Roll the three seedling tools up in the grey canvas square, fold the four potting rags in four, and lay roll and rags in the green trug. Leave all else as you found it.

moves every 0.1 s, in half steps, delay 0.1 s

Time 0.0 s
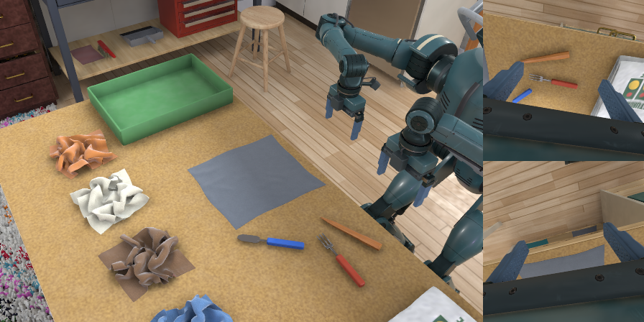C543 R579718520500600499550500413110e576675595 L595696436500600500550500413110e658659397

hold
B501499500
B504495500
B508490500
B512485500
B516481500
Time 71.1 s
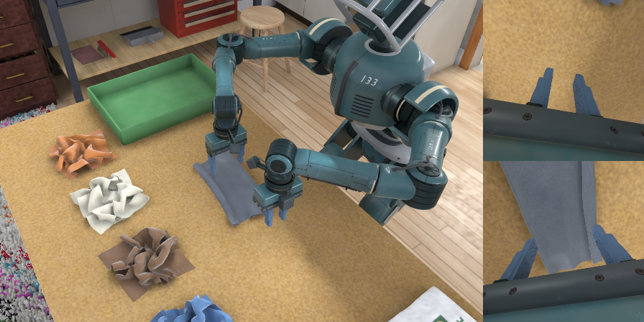C543 R494733490500600500413500450090e494679564 L525718427500600500587500550030e601671412

R545524475 L556482456
R528518484 L533488471
hold
L500500500
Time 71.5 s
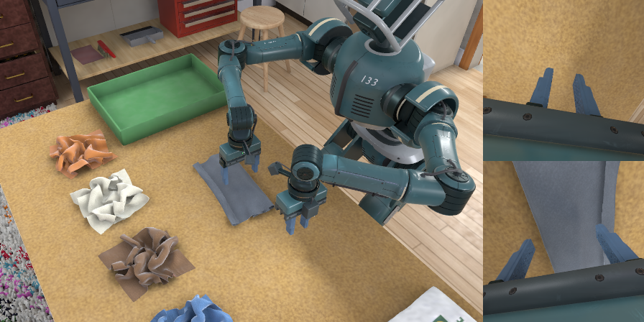C543 R502737485500600500413500450090e495680561 L534715420500600500587500550030e609671410

hold
hold
hold
R502510501
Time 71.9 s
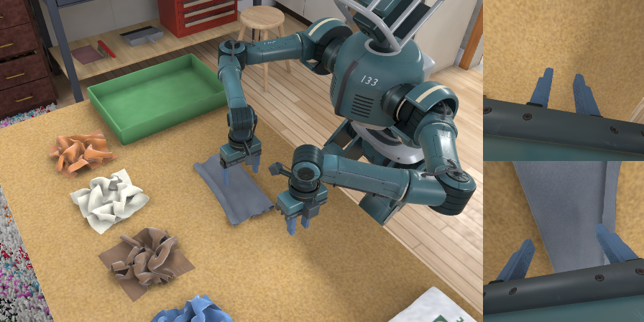C543 R501738485500600500413500450090e495681561 L534715420500600500587500550030e609671410

R503522502
R502528501
R502528501
R502528501
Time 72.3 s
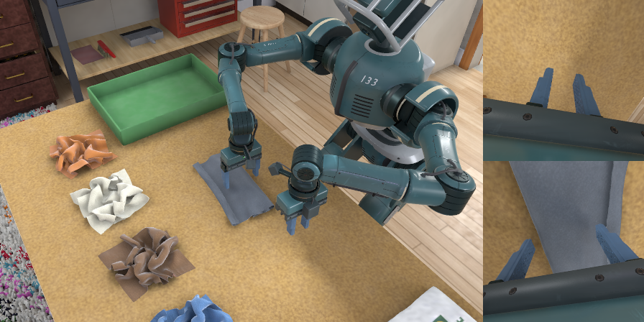C543 R502742486500600500413500450090e495682561 L534715420500600500587500550030e609671410

R502526501
hold
R500504500
hold
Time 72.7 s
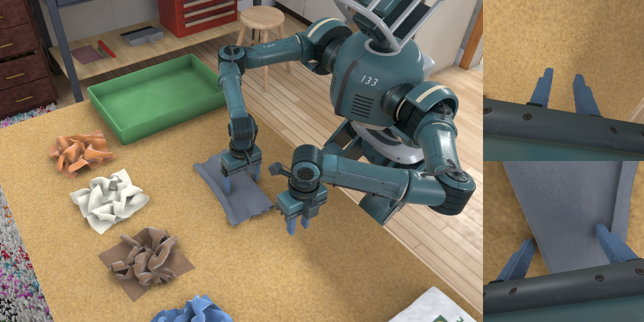C543 R502746486500600500413500450090e495685561 L534715420500600500587500550030e609671410

hold
R500500500500500500497
hold
R500500500500500500497
R500500500500500500497
hold
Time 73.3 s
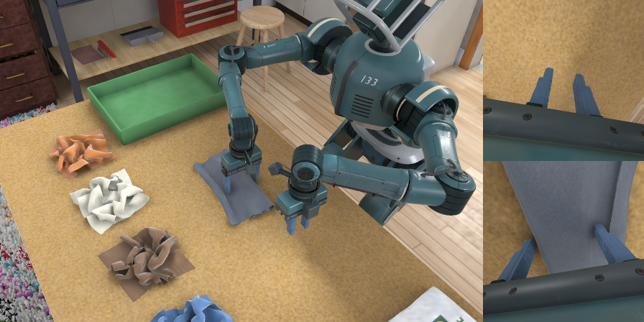C543 R502746486500600500413500450084e495685561 L534715420500600500587500550030e609671410

R500500500500500500497
hold
R500500500500500500497
hold
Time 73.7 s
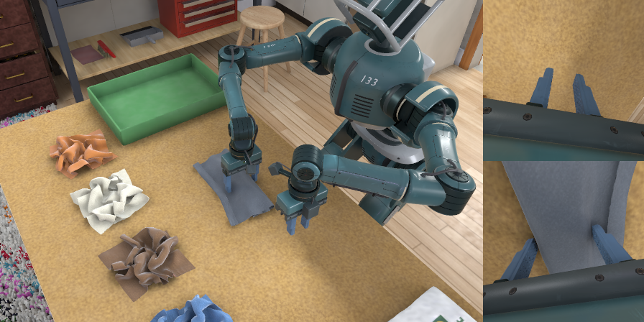C543 R502746486500600500413500450078e495685561 L534715420500600500587500550030e609671410

R500500500500500500497
hold
R500500500500500500497
hold
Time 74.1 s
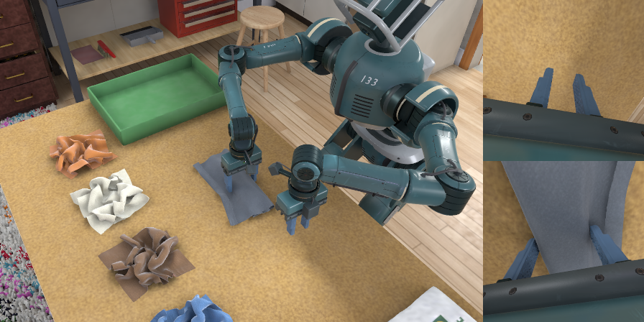C543 R502746486500600500413500450072e495685561 L534715420500600500587500550030e609671410

R500500500500500500497
hold
R500500500500500500497
hold
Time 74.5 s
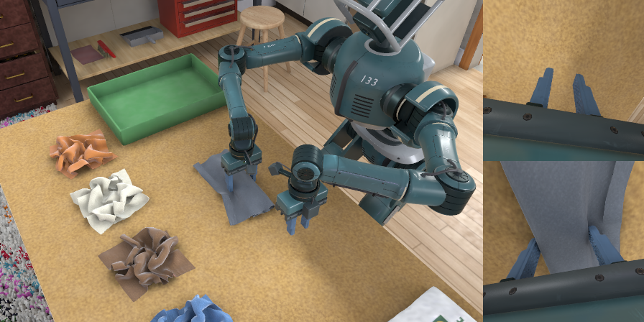C543 R502746486500600500413500450066e495685561 L534715420500600500587500550030e609671410

R500500500500500500497
hold
R500500500500500500497
hold
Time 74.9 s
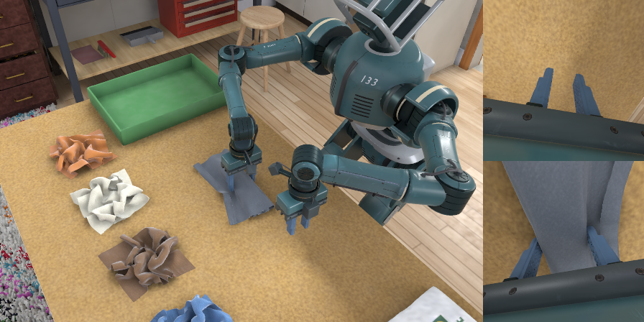C543 R502746486500600500413500450061e495685561 L534715420500600500587500550030e609671410

R500500500500500500497
hold
R500500500500500500497
hold
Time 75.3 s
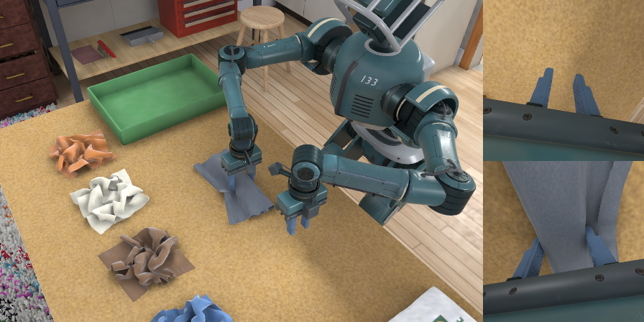C543 R502746486500600500413500450055e495685561 L534715420500600500587500550030e609671410

R500500500500500500497
hold
R500500500500500500497
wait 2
R498488499
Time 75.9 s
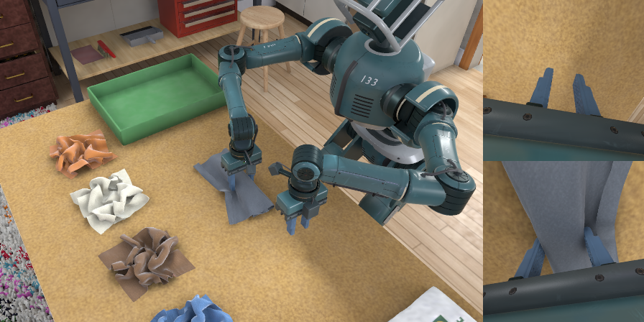C543 R502746486500600500413500450054e495685561 L534715420500600500587500550030e609671410

R495474497
R495466497
R498464499
R500464500
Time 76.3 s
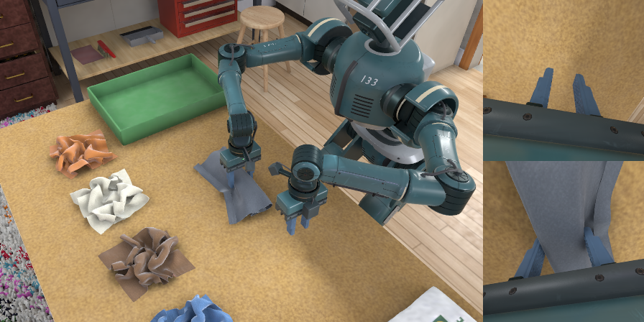C543 R501742485500600500413500450054e495683561 L534715420500600500587500550030e609671410

R502464501
R505458503
R510454506
R516454509
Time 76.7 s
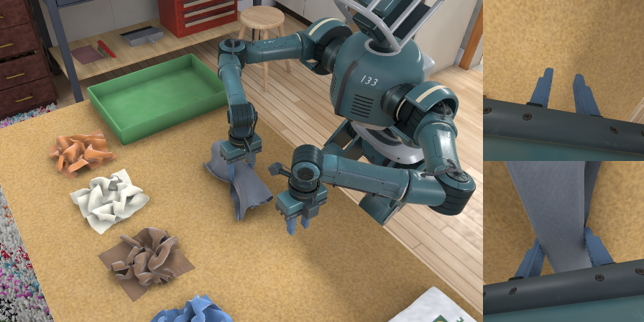C543 R502734486500600500413500450054e495679561 L534715420500600500587500550030e609671410

R521460512
R524472514
R528482516
R536488521
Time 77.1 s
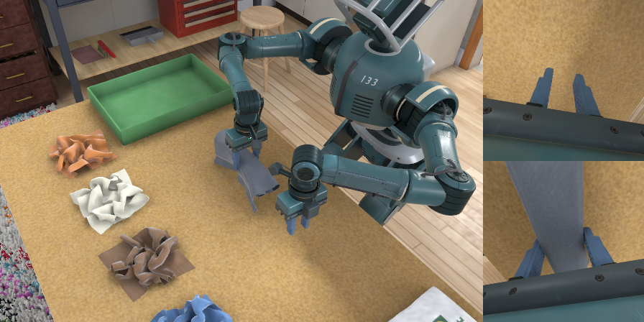C543 R507725489500600500413500450054e494674563 L534715420500600500587500550030e609671410

R543492525
R552494530
R559496534
R567496539
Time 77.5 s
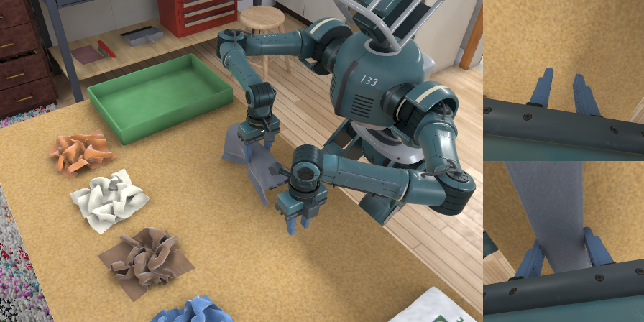C543 R516724493500600500413500450054e494674566 L534715420500600500587500550030e609671410

R566498538e499488509
R542498524
hold
hold
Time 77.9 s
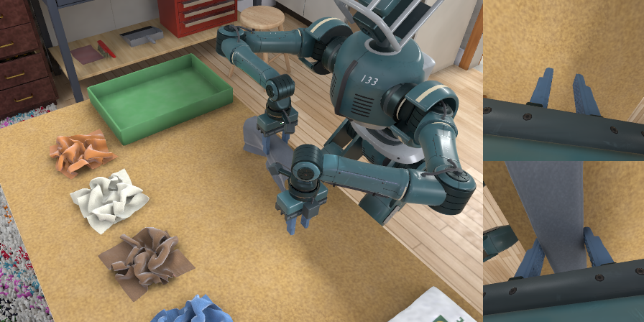C543 R528723501500600500413500450054e494672568 L534715420500600500587500550030e609670410

hold
hold
hold
R501500498
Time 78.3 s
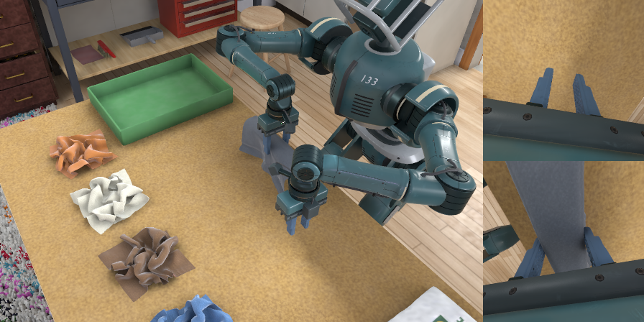C543 R528723501500600500413500450054e494672568 L534715420500600500587500550030e609670410

R504500498
hold
hold
hold
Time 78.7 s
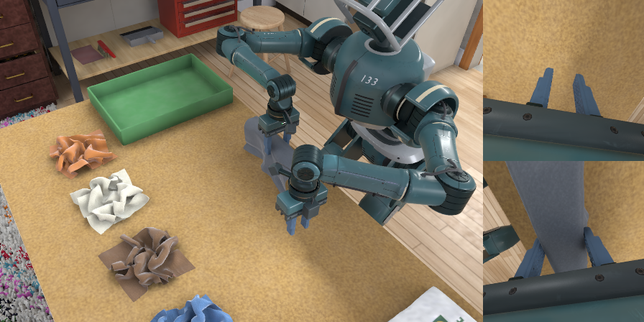C543 R529723500500600500413500450054e494672567 L534715420500600500587500550030e609670410

hold
hold
hold
hold
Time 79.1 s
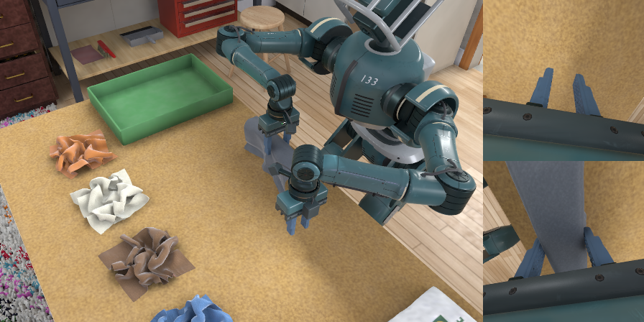C543 R529723500500600500413500450054e494672567 L534715420500600500587500550030e609670410

hold
hold
hold
hold
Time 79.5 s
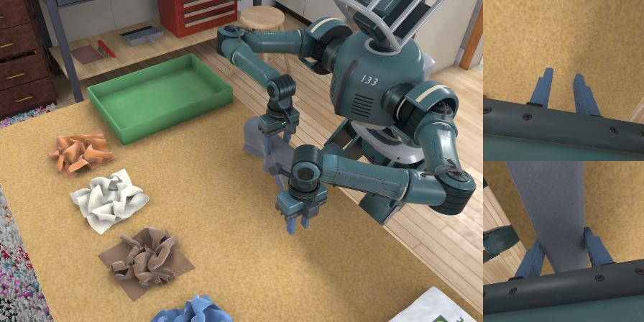C543 R529723500500600500413500450054e494672567 L534715420500600500587500550030e609670410

hold
hold
hold
hold
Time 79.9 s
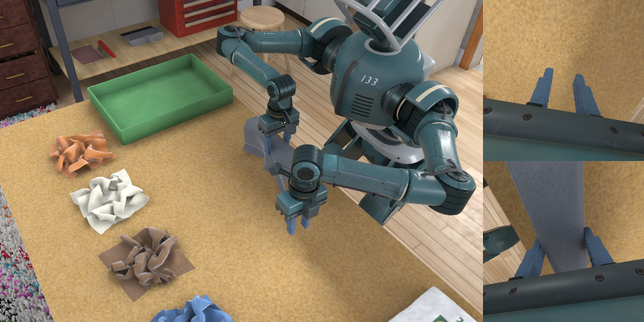C543 R529723500500600500413500450054e494672567 L534715420500600500587500550030e609670410

hold
hold
hold
hold
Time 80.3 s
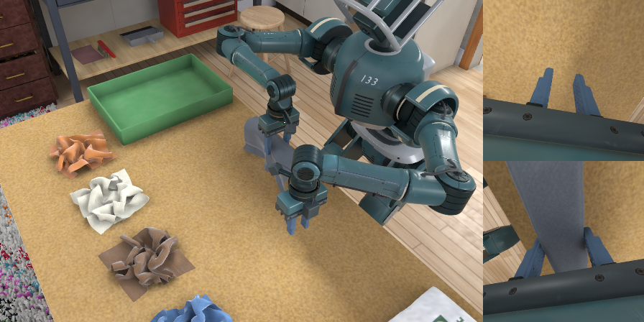C543 R529723500500600500413500450054e494672567 L534715420500600500587500550030e609670410

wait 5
R533498519
R566498538
R574498543
R567498539
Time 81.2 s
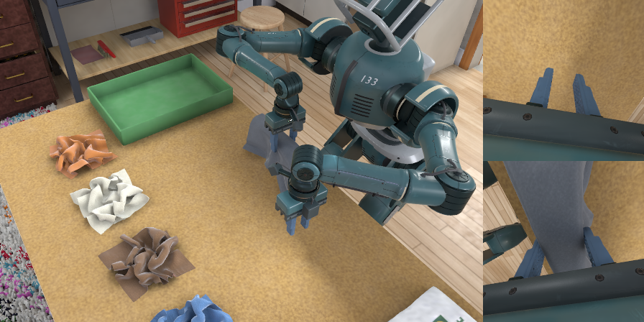C543 R536723504500600500413500450054e494671567 L534715420500600500587500550030e609670410

R561500535502500501500
R557502533
R554506531
R547510527
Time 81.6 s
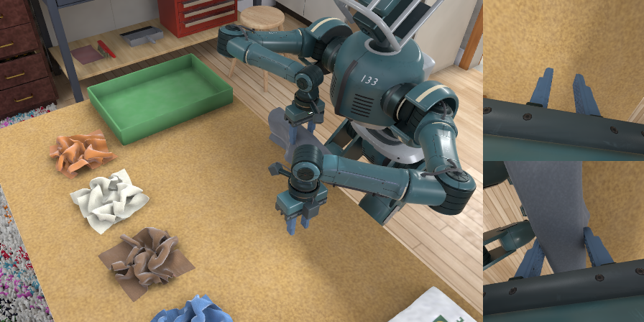C543 R551723513500600500413500450054e495669563 L534715420500600500587500550030e609670410

R529514517
R510518506
R493522496
R484524491
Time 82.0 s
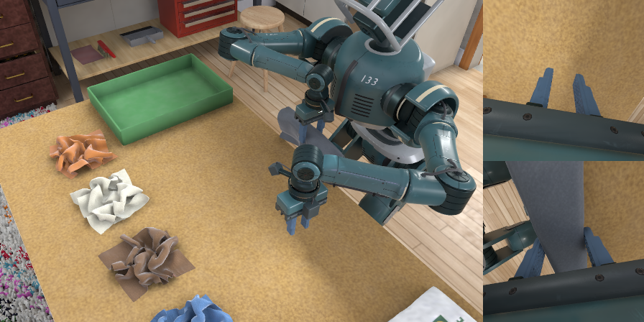C543 R556726516500600500413500450054e496670561 L534715420500600500587500550030e609670410

R478522487
R476520486
R474516485
R471514483
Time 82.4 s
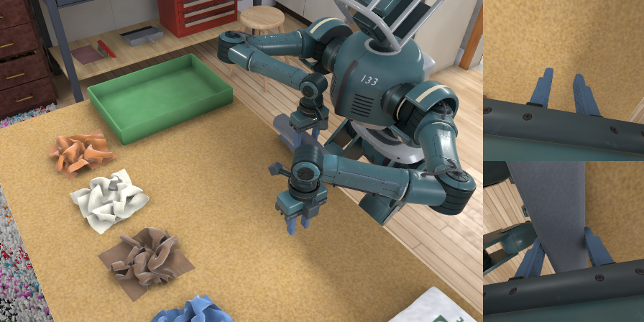C543 R552731514500600500413500450054e495674563 L534715420500600500587500550030e609670410

R471512483
R469512482
R471514483
R472516484
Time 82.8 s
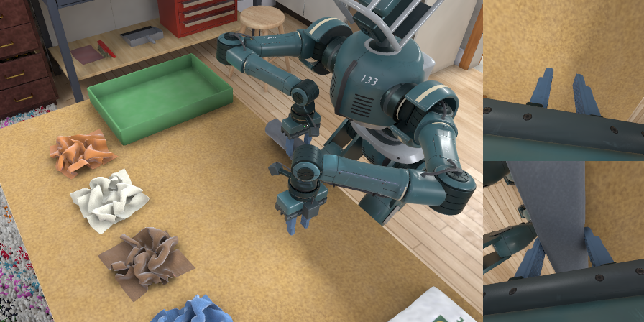C543 R545734510500600500413500450054e494676565 L534715420500600500587500550030e609670410

R472518484
R472520484
R476522486e497506505
R478520487
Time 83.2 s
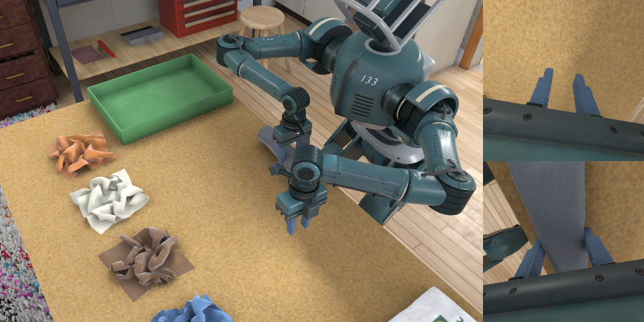C543 R539739507500600500413500450054e493679566 L534715420500600500587500550030e609670410

R481520489
R483520490
R484518491
R486518492
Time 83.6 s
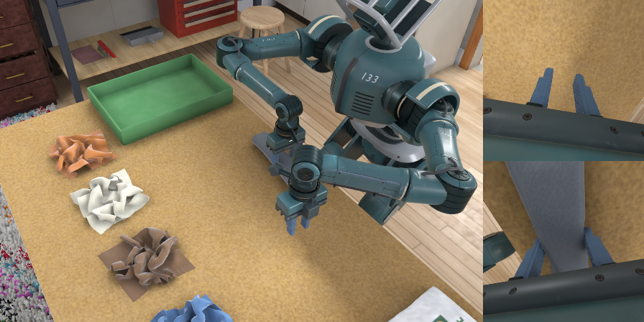C543 R535743504500600500413500450054e493681566 L534715420500600500587500550030e609669410

R491510495
hold
hold
hold
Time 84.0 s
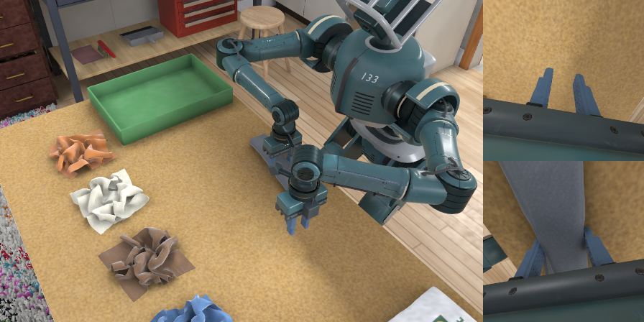C543 R533746503500600500413500450054e493682566 L534715420500600500587500550030e609669410

R500500500500500500522
R500502500
hold
hold
hold
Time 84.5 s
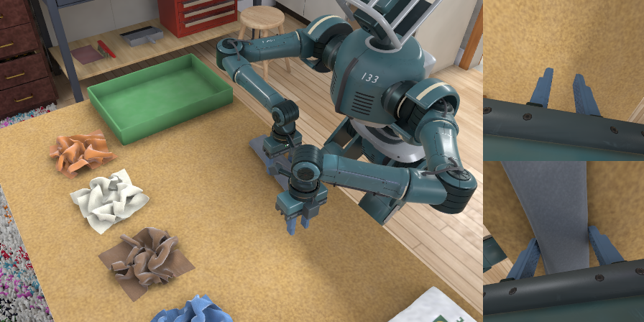C543 R533746503500600500413500450074e493682566 L534715420500600500587500550030e609669410

hold
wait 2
R500480500
R499458502
R497450501
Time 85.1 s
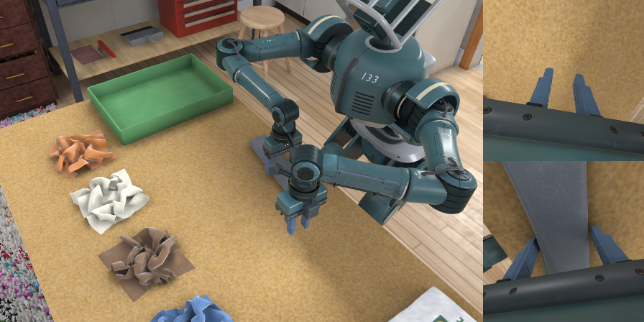C543 R533743503500600500413500450076e493680567 L534715420500600500587500550030e609669410

R495454501500502500500
R482456508500508500500
R468458516500514500500
R448458525500518500500
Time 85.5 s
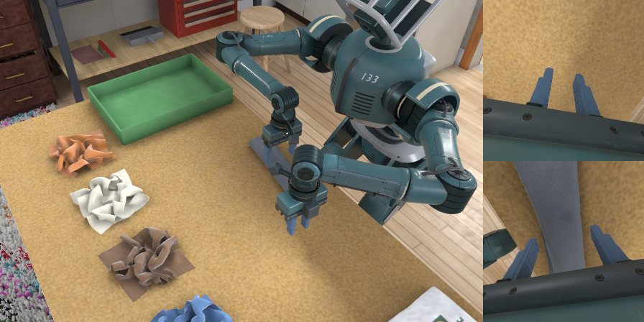C543 R530733504500600500412500453076e492675571 L534715420500600500587500550030e609669410

R432460534500518500500
R419462541500516500500
R412464544501516498500
R412468544500518500500
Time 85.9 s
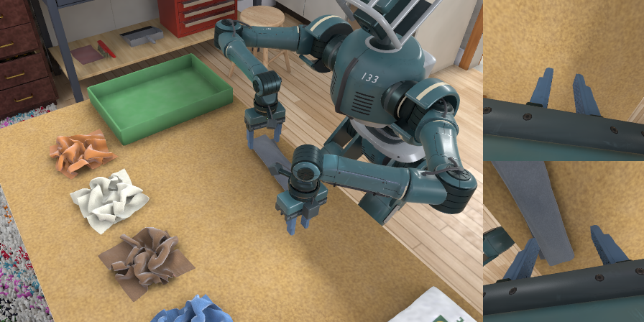C543 R514724512500600500406500465076e492672586 L534715420500600500587500550030e609669410

R414472540500518500500
R418476538500520500500
R423480534502522501500
R424482532502522501500
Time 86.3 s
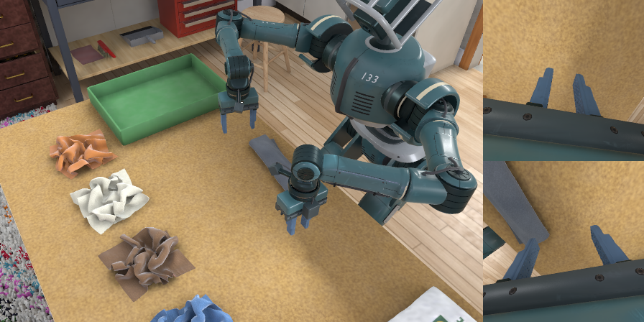C543 R498719520501600500403500477076e492671595 L534715420500600500587500550030e609669410

R421484533500522500500e506492526
R419488532499522502500e506490522
R423492529499522502500
R452496519
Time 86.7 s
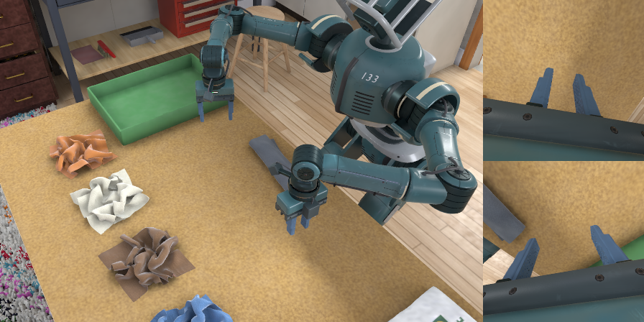C543 R478715528500600500400500496076e494670601 L534715420500600500587500550030e609669410

R484496507502504501500
hold
R501500498
B501499500
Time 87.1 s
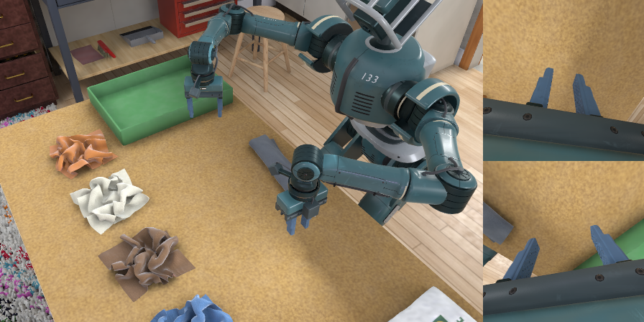C543 R474714529500600500400500500076e494670601 L534715420500600500587500550030e609669410

B501497500
B502494500
B503491500
B504487500
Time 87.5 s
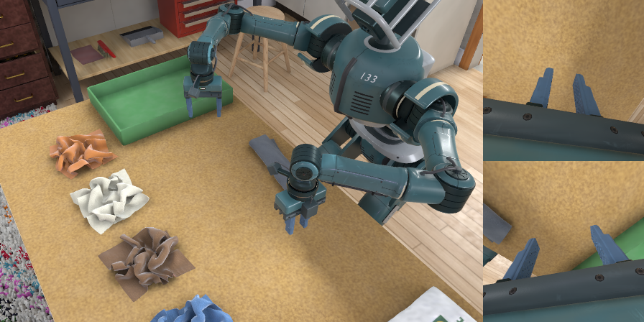C543 R473714531500600500400500500076e492670603 L533715421500600500587500550030e607669412

B505483500
B506479500
B507476500
B508473500
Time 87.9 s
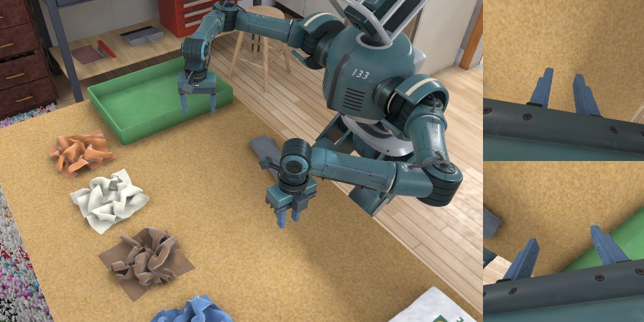C543 R467714536500600500400500500076e485670609 L527715427500600500587500550030e600669418

B509471501
B510468501
B510466500
B511464500
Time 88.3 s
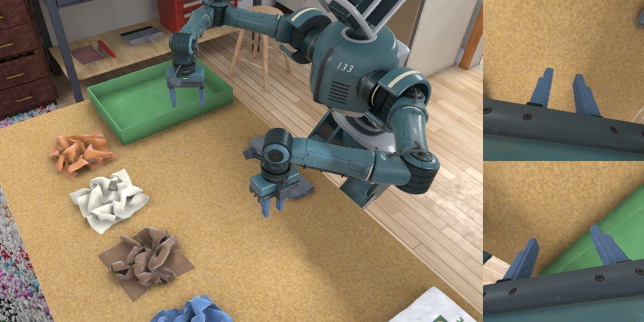C543 R458714544500600500400500500076e478670616 L519715434500600500587500550030e593669425

B511463500
B512462500
B511462500
B511462501
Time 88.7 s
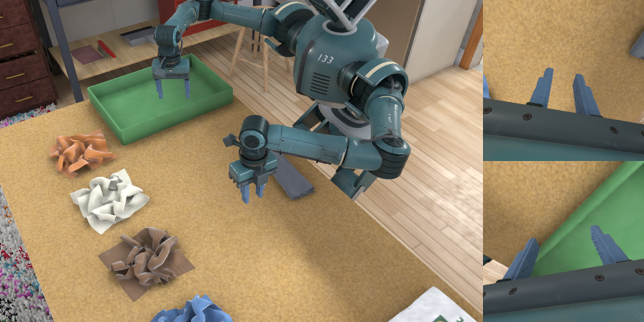C543 R444714557500600500400500500076e462670631 L505715448500600500587500550030e578669440

B511463501
B512463500
B511464500
B510466500
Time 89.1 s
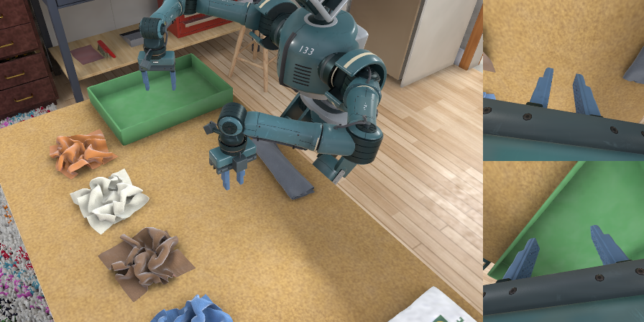C543 R432714569500600500400500500076e449670642 L492715459500600500587500550030e565669451

B510468500
B509471500
B508473501
B507476501
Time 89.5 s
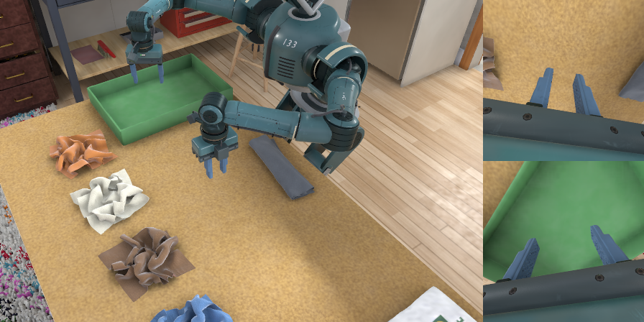C543 R422714577500600500400500500076e442670649 L483715468500600500587500550030e557669459

B506479500
B505483500
B504486500
B503490500
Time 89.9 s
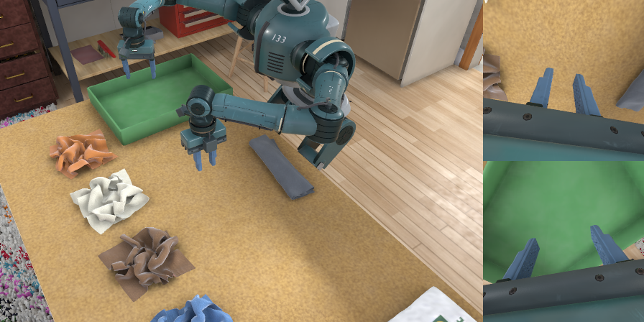C543 R415715584500600500400500500076e435670656 L476715475500600500587500550030e551669465

B502494500
hold
hold
hold
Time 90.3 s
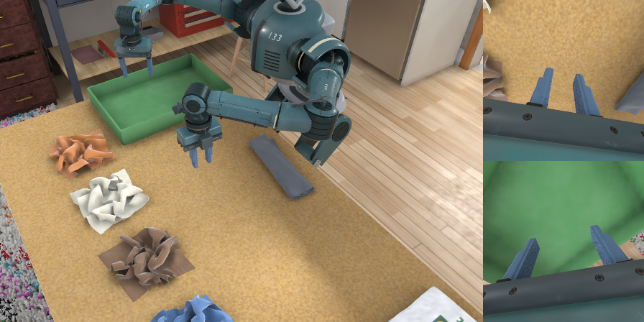C543 R413714586500600500400500500076e432670658 L474715477500600500587500550030e548669467

hold
R498500499500502500497 L496500502500498500500
R487500490498510503500 L480500511500486504500
R474500480494520506497 L460502521499474509500
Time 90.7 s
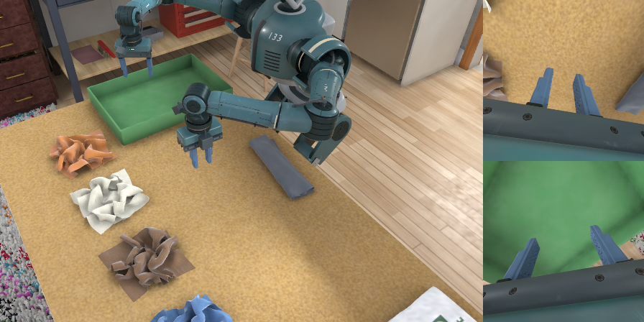C543 R413714586500600500400500500073e432670658 L474715477500600500586500551030e548669467

R469502475494524506500 L448504525501468510500
R469500475494526506497 L447504527501466510500
R470500473494526506500 L446506529498466511500
R468500472494526506497 L443506529498466511500
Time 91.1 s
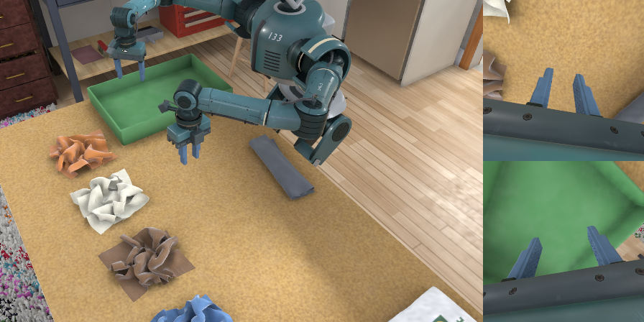C543 R407714581495600497402496517067e431670654 L464716482493600500573505569030e541669469

R465500473493526508500 L442508531500466512500
R466500471493524508497 L440508532500466512500
R468500472494524506500 L440508532500468512500
R466502471494526506497 L437508533500468512500
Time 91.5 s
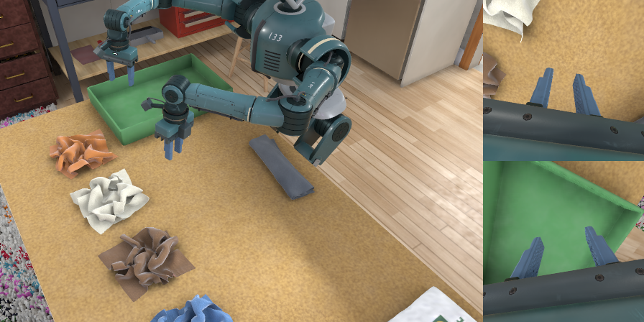C543 R399714574489599493408493538061e431670647 L449717490485599496549511586030e530669474

R466502471491526507500 L436510534501468510500
R464502470491526507497 L435510536503470511500
R464504467490528506500 L431512538506470513500
R465508465490530506497 L427514541508470514500
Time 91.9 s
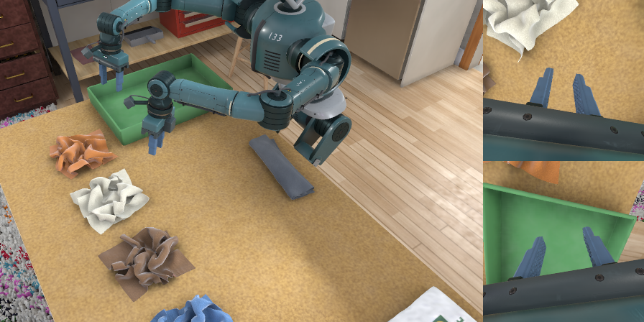C543 R391715567484598490418492556055e430670641 L435720498478597493527512596030e518671481

R465512465488530505500 L424518543509472512500
R463516464487528506497 L423518545509472512500
R461518463487528506500 L421520544508472514500
R461520463488530505497 L419522548508472514500
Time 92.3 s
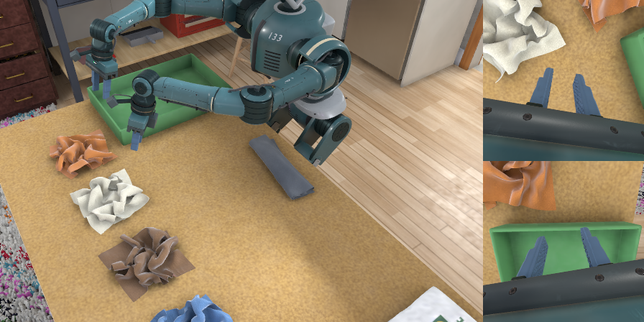C543 R384717561478597486431495572049e430672635 L421723506472596495507508599030e509673489

R461520463490530506500 L417524547508472514500
R465520465490526506497 L422522547508474514500
R478512478493516505500 L451514529504484509500
R493502491496506502497 L483504509
